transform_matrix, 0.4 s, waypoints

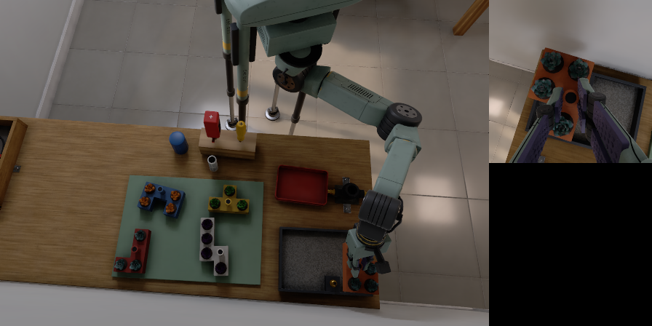R 849 -38 180, 42 -4 -91, -8 -100 1, 18. Base. Camera 805 -344 1085, -33 10 -94, 28 96 1
matrix: 0.905 -0.078 0.418 0.849 -0.068 -0.997 -0.041 -0.038 0.420 0.009 -0.908 0.180; gripper: 0.018
base: 0.000 0.000 0.000

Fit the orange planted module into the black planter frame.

matrix: 0.906 -0.039 0.423 0.855 -0.035 -0.999 -0.015 -0.027 0.423 -0.001 -0.906 0.120; gripper: 0.000
